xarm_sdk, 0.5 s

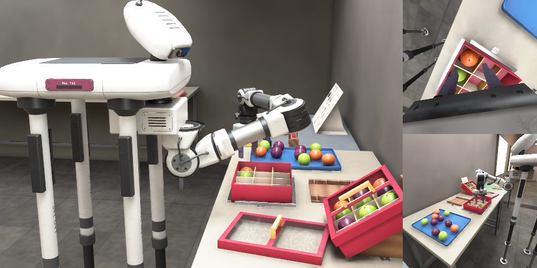R 423 385 962, 1 1 -100, 73 68 1, 56. Base. Camera 493 -1426 1481, -13 96 -24, 99 13 -1
arm.set_servo_cartesian([423.4, 384.8, 961.5, 179.5, 0.0, 132.9])
arm.set_gripper_position(430)
base.move(0.0, 0.0, 0.0)

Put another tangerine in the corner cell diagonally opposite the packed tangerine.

arm.set_servo_cartesian([423.0, 385.5, 962.2, 179.5, 0.1, 132.9])
base.move(-0.8, 2.9, 0.0)
